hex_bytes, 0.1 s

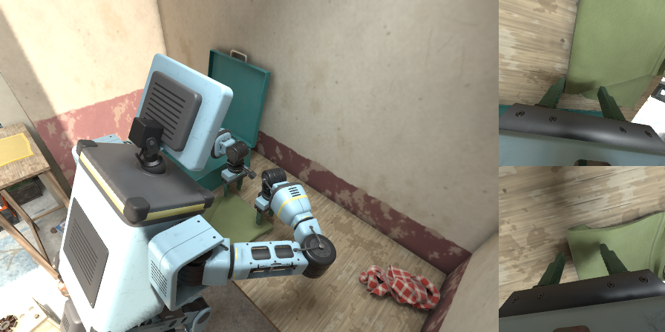R 82 869 664, -10 99 -9, -71 -13 -69, 66. L -56 859 800, -10 99 -10, -71 -14 -69, 63. Base. Camera 924, 1 66 75, 100 -2 0

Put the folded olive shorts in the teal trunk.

8017F18638008008006787FC7E687F8008008006E3800800800
